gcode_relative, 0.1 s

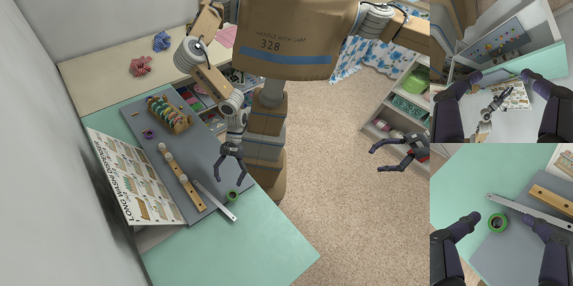R 545 -136 918, 71 4 -70, -14 -97 -20, 61, tips 0 -39 146, 0 38 146. L 407 369 1007, 12 -63 -77, 98 18 0, 57, tips 0 37 146, 0 -36 146. Base. Camera 949 -109 1675, -59 -12 -80, -20 98 0

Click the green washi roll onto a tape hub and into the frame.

T1 G91 G1 X3.3 Y5.9 Z-10.4 A-3.1 B-1.1 C2.0 S61.2
T2 G91 G1 X0.0 Y0.0 Z0.0 A0.0 B0.0 C0.0 S57.4
